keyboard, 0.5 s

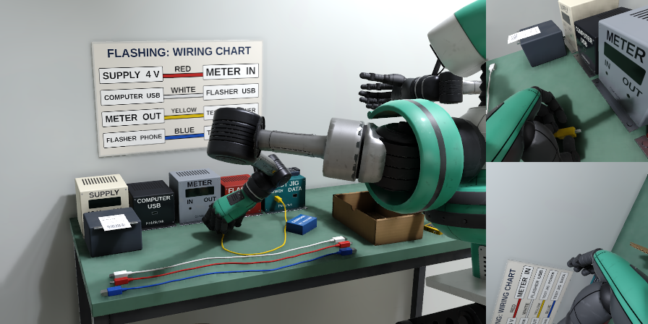R 305 150 1397, -95 -11 28, 21 39 90, 96, tips 15 -12 123, 21 106 124, 4 106 125, -13 107 122, -28 104 102. L -54 520 1344, -16 91 38, 93 1 36, 10, tips 17 -29 106, 17 -65 108, 6 -44 74, -10 -41 66, -22 -40 59. Base. Camera 527, 0 25 97, 100 0 0

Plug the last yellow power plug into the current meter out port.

L> r2 s1 i1 e1 thumb 1 1 0 little 1 0 0
